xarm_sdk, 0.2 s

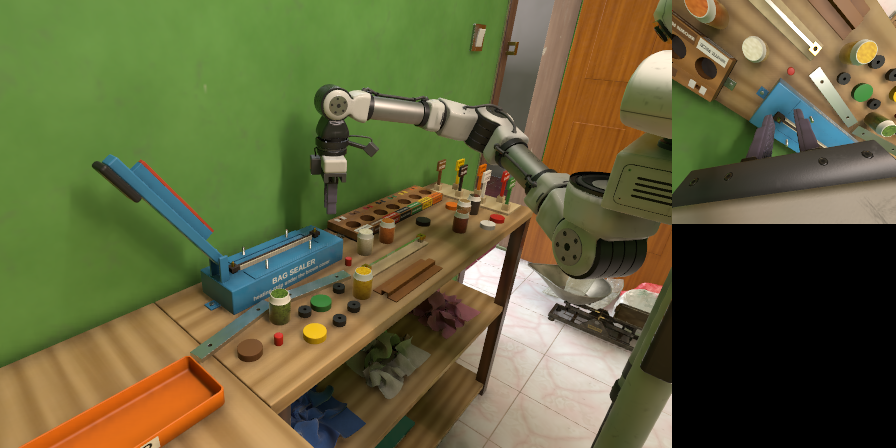R 735 117 142, 0 -1 -100, -79 61 -1, 28. Base. Camera 149 743 495, 61 -67 -42, -73 -68 4
arm.set_servo_cartesian([734.9, 116.9, 141.9, -179.5, -0.2, -127.6])
arm.set_gripper_position(216)
base.move(0.0, 0.0, 0.0)

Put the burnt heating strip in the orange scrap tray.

arm.set_servo_cartesian([763.9, 129.3, 115.9, -179.2, -0.6, -103.6])
